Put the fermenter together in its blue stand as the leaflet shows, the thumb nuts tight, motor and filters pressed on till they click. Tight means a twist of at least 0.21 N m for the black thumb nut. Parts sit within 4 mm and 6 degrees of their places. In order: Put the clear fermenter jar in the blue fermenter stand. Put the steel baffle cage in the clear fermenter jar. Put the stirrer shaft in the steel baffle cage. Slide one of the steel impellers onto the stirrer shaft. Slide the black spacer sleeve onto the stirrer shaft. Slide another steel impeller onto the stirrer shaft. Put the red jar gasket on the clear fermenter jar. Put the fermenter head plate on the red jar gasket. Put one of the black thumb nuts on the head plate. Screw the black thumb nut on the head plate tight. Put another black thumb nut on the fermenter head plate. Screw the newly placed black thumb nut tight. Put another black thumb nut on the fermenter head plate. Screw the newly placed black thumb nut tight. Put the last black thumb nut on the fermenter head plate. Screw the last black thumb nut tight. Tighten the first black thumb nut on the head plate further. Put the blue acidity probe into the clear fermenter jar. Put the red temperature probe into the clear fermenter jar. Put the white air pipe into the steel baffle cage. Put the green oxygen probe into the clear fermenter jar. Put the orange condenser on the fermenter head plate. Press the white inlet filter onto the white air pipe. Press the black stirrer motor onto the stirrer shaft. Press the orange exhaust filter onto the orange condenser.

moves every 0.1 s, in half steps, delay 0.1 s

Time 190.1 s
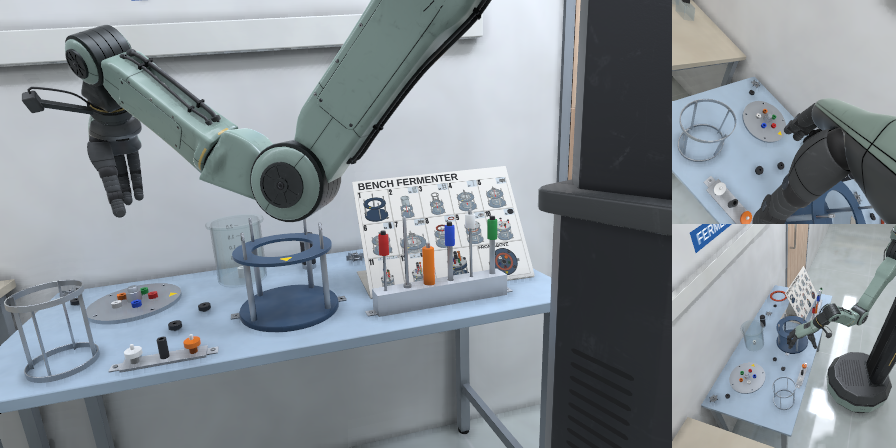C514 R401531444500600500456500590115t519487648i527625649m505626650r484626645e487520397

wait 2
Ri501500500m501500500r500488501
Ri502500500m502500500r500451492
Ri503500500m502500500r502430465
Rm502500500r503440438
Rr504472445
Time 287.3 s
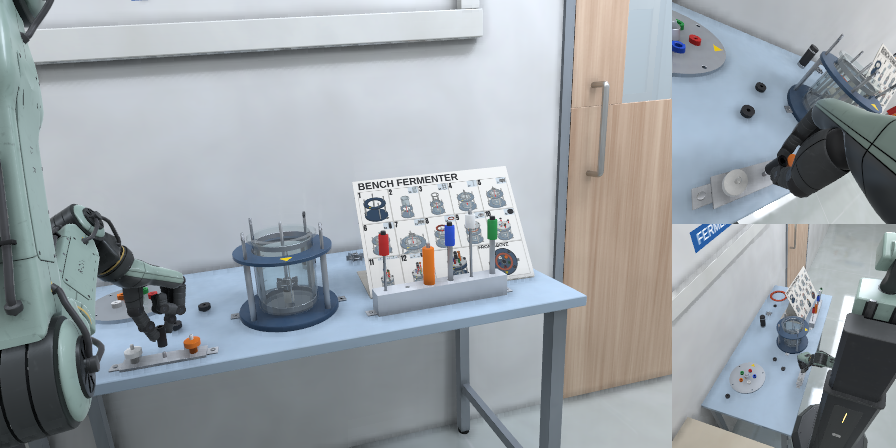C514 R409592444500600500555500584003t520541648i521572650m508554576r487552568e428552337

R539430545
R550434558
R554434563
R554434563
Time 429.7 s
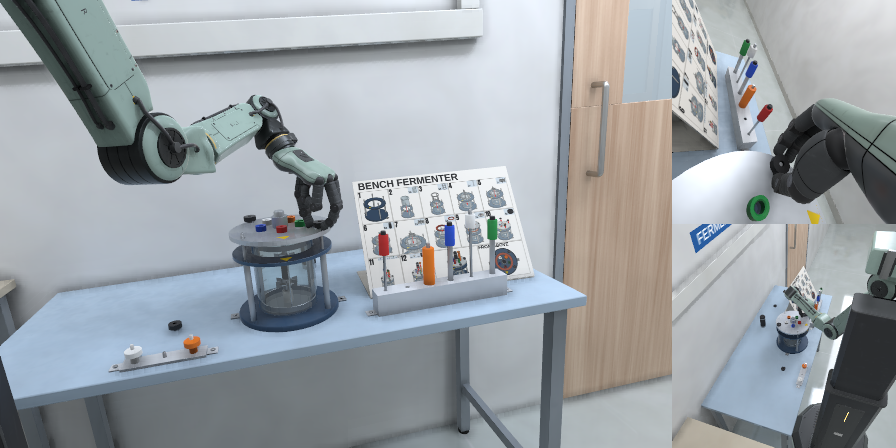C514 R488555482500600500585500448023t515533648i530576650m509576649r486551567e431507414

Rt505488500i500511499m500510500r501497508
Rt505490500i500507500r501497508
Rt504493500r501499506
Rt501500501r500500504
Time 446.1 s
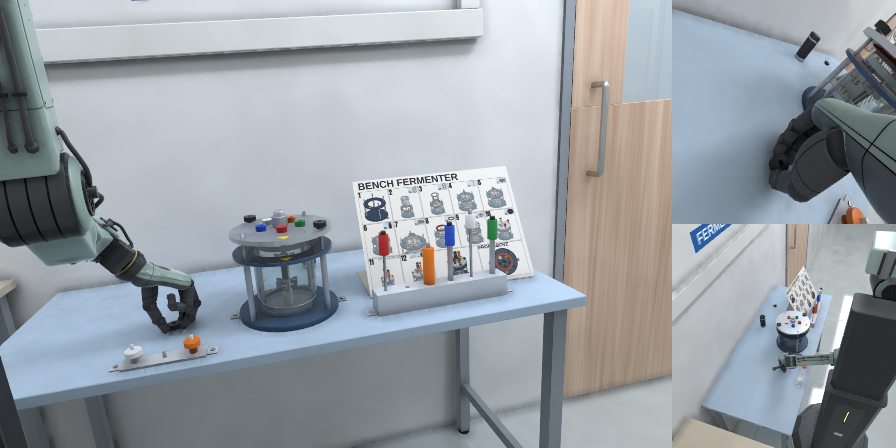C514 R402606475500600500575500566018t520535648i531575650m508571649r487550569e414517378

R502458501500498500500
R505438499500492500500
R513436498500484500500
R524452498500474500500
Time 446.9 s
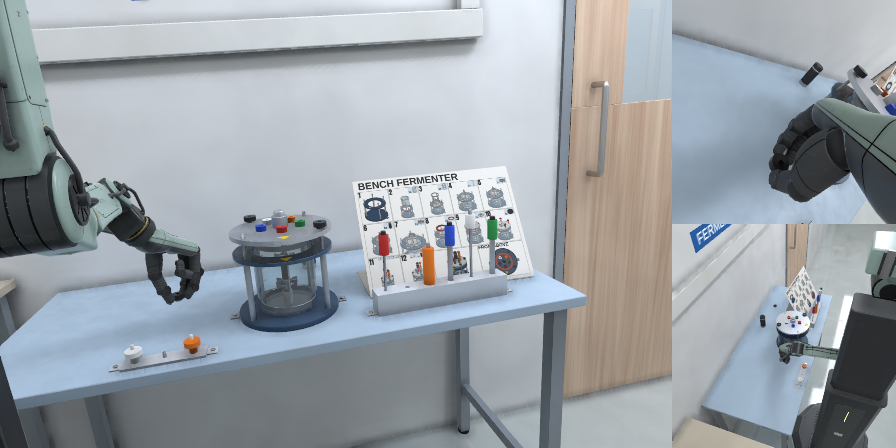C514 R408587475500600500556500583018t520535648i531575650m508572650r486552568e418517365

R531464499500464500500
R529466498500464500500
R531466499501466498500
R531466499501466498500
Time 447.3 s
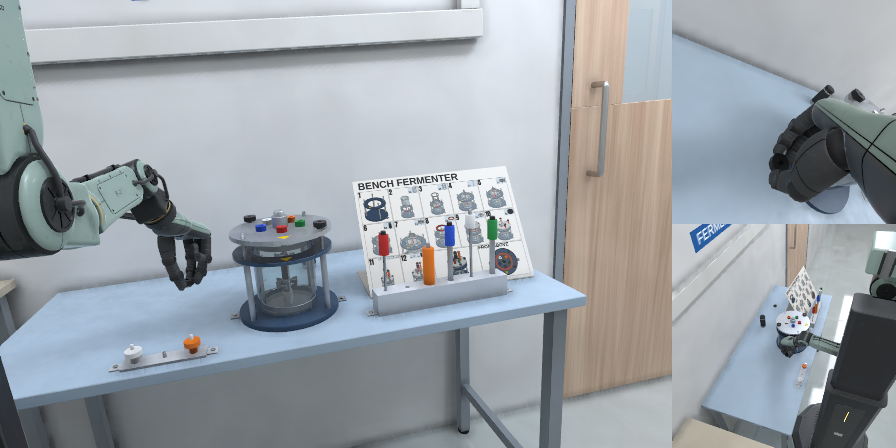C514 R415579475499600499531501595018t520535648i531575650m508572650r486552568e417517359

R531466499500466500500
R531464499500466500500
R531464499500466500500
R531466499500466500500
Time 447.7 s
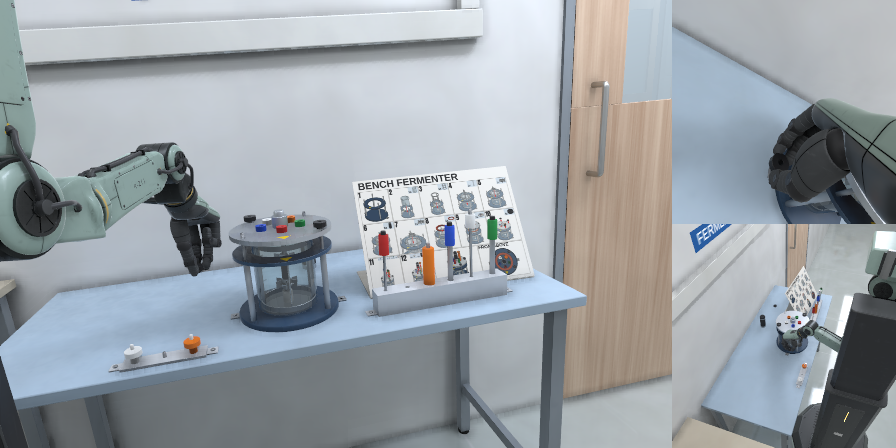C514 R422571475500600500505500600018t520535648i531575650m508572650r486552568e414517359

R531466499500466500500
R531464499498464499500
R531466499498464499500
R531466499500466500500
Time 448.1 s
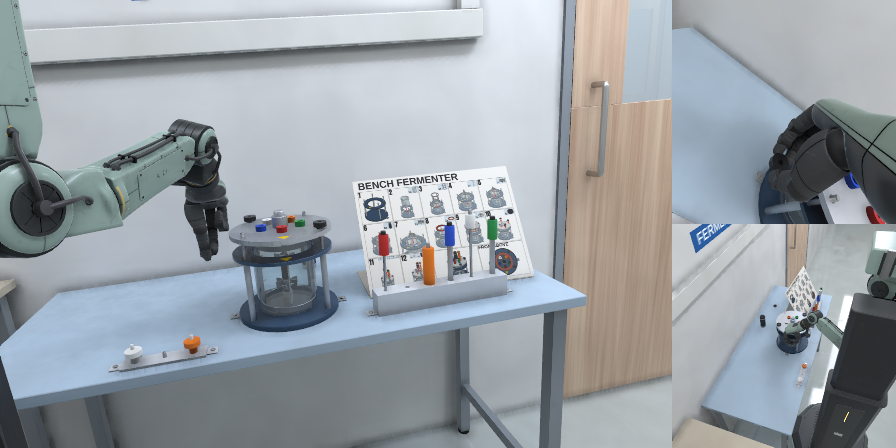C514 R429563474500600500478500598018t520535648i531575650m508572650r486552568e414517365

R531466499500466500500
R531466499498466499500
R531470499497466501500
R531474499497464501500
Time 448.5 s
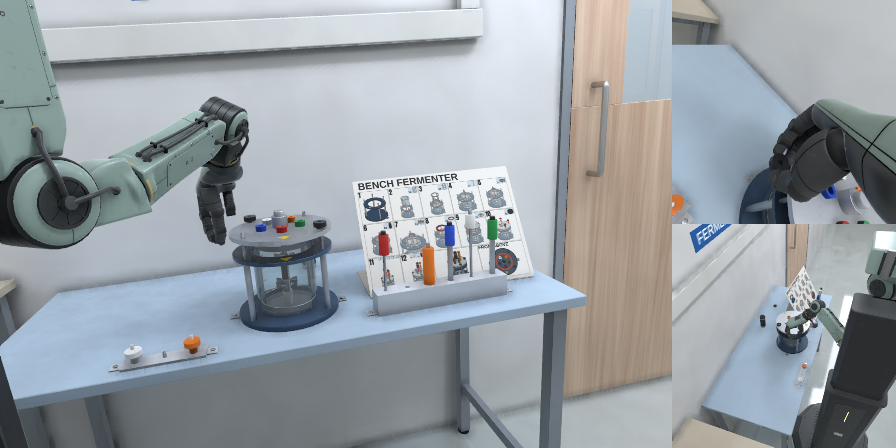C514 R435556474500600501453499588018t520535648i531575650m508572650r486552568e417517374

R531478499498464499500
R531482499498466499500
R529488498497468501500
R528492500497470501500
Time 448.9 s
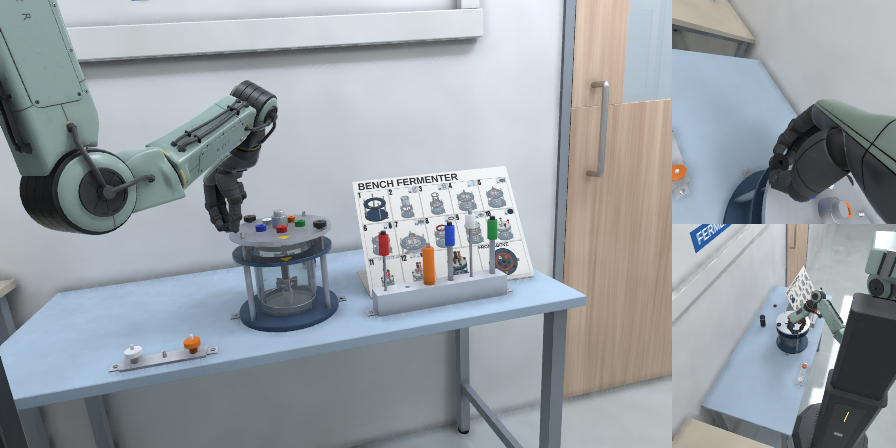C514 R442551474500600501431499572018t520535648i531575650m508572650r486552568e424516384

R523496499498474499500
R516498500498480499500
R510498499498488499500
hold
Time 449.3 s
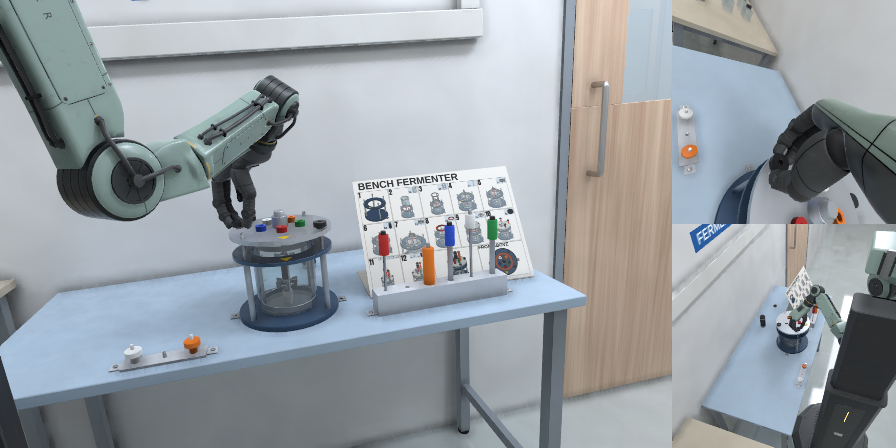C514 R447549474500600500418500557018t520535648i531575650m508572650r486552568e429515391

hold
Rt501524493m499489496r500500499
hold
R499502502501500503500
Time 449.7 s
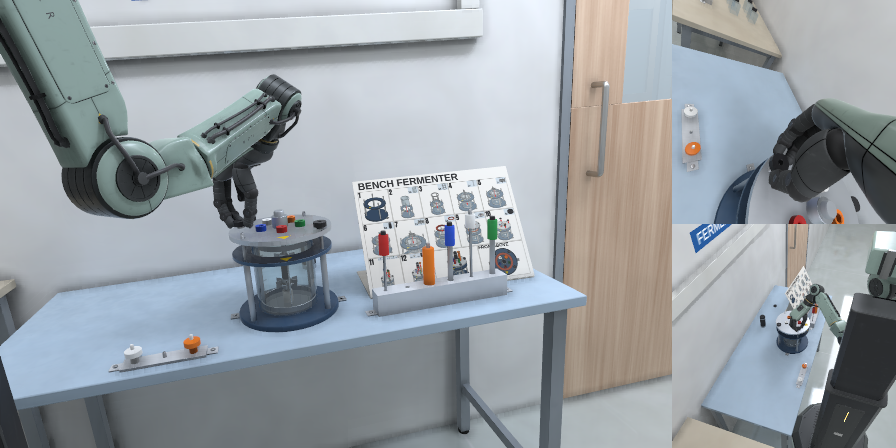C514 R448549473500600500417500555018t520535648i531575650m508572650r486552567e430515392

R501506503504500505500
R501510503506500506500
R499514502
R500516500502500501500
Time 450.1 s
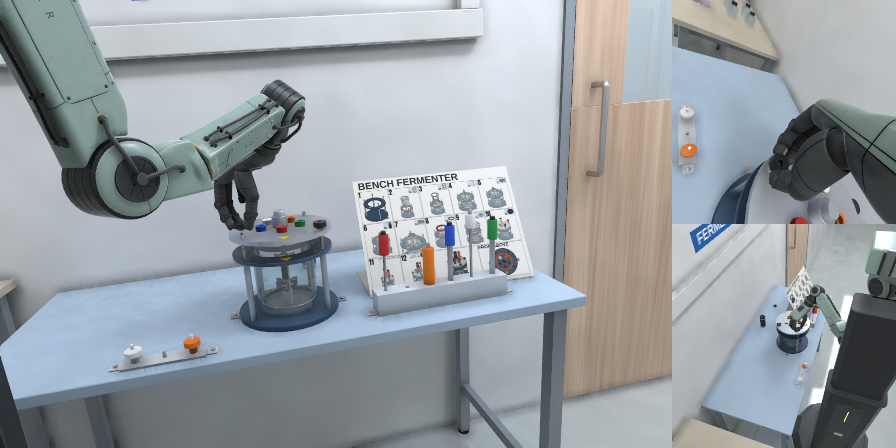C514 R447551474497600503417496555018t519535648i531575650m508572650r486552567e430515392

R500518500
R500514500
hold
hold
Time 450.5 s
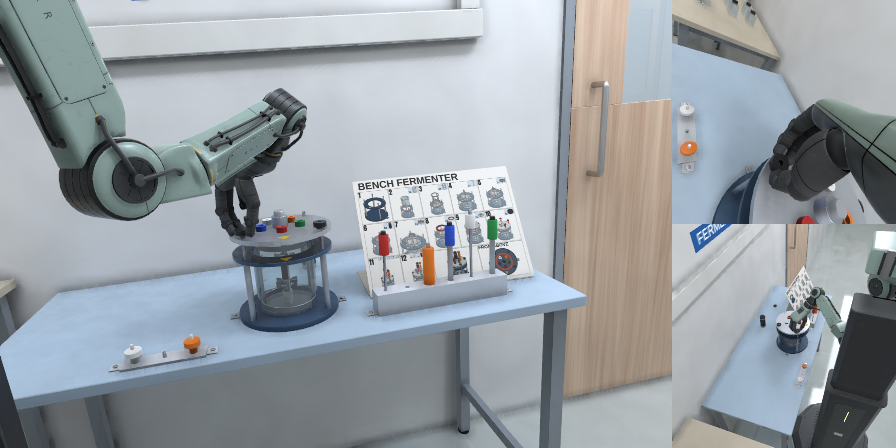C514 R447554474497600503417496555018t519535648i531575650m508572650r486552567e429515391

hold
hold
R500500500502516501500
R500502500502532501500
R500502500500536500500
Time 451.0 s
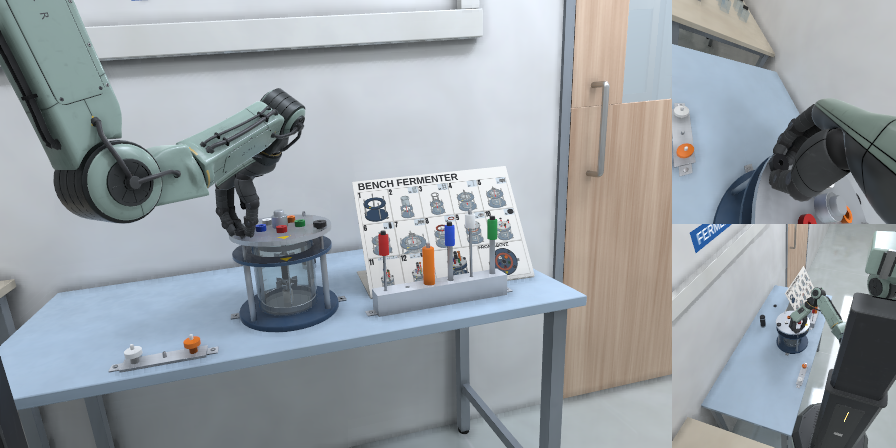C514 R448554474497600504422495562018t519535648i531575650m508572650r486552567e428515389

R500502500500536500500
R502502501500536500500
R502502501500534500500
R500502500502522501500
